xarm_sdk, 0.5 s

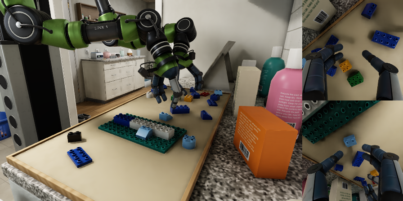R 573 34 75, 1 19 -98, -88 48 9, 43, tips 0 -31 145, 12 30 147, -12 30 147. L 601 198 82, 43 -3 -90, -58 -77 -25, 44, tips 0 31 145, 12 -30 146, -12 -29 147. Base. Camera 794 -476 251, -46 84 -30, 88 48 0
right.set_servo_cartesian([572.5, 34.1, 74.5, 175.0, 9.6, -119.4])
right.set_gripper_position(290)
right.move_thumb(0.0, -30.5, 145.1)
right.move_index(11.5, 29.6, 146.9)
right.move_middle(-11.5, 29.7, 146.8)
left.set_servo_cartesian([601.2, 197.8, 81.5, -164.6, -20.5, -42.4])
left.set_gripper_position(294)
left.move_thumb(0.0, 30.9, 145.5)
left.move_index(11.5, -30.1, 146.3)
left.move_middle(-11.5, -29.3, 146.8)
base.move(0.0, 0.0, 0.0)

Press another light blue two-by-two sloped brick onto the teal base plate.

right.set_servo_cartesian([573.0, 34.1, 74.5, 175.0, 9.7, -119.5])
right.set_gripper_position(288)
right.move_thumb(0.0, -30.2, 144.6)
right.move_index(11.5, 29.5, 147.0)
right.move_middle(-11.5, 29.6, 146.9)
left.set_servo_cartesian([606.5, 278.9, 79.8, -182.7, -10.3, 22.5])
left.move_thumb(0.0, 31.3, 145.2)
left.move_index(11.5, -30.3, 146.7)
left.move_middle(-11.5, -29.6, 146.9)
base.move(0.0, -0.1, 0.0)
